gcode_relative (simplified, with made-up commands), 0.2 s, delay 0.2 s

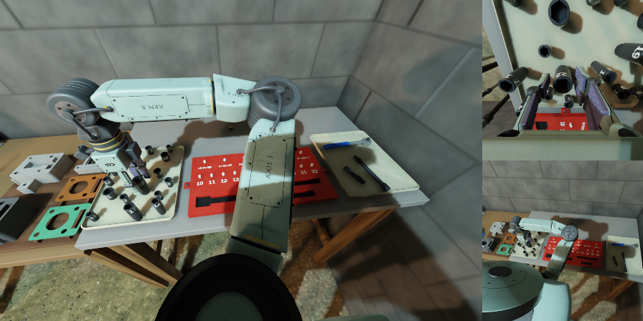R 575 232 56, 0 -1 -100, 100 -2 0, 44. Base. Camera 235 -13 460, 68 -11 -73, -16 -99 0

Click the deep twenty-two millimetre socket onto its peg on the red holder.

G91 G1 X0.0 Y0.0 Z0.0 A0.0 B0.0 C0.0 S4.4
